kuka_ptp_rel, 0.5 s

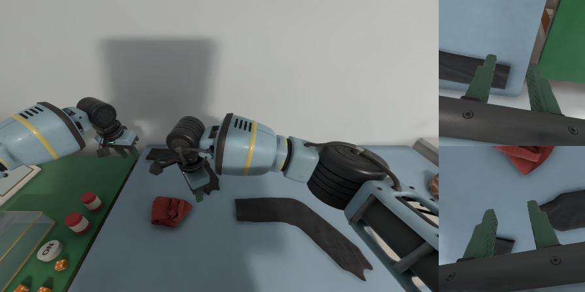R joints 107 0 -85 78 -100 94 -42, 481 72 912, 1 -1 -100, 87 50 0, 38. L joints 108 44 -84 73 80 -78 23, 642 336 911, 21 -2 -98, 10 99 0, 37. Torso joints 419. Base. Head 0 40. Camera 187 3 1337, 77 0 -64, 0 -100 0

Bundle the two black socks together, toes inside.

R: PTP_REL {A1 0.26, A2 -0.39, A3 -0.05, A4 0.97, A5 -0.10, A6 0.38, A7 1.34}
L: PTP_REL {A1 0.01, A2 1.60, A3 0.18, A4 2.20, A5 0.02, A6 0.10, A7 0.60}
SET_base({forward 82.6, left -47.3, turn_left -0.01})
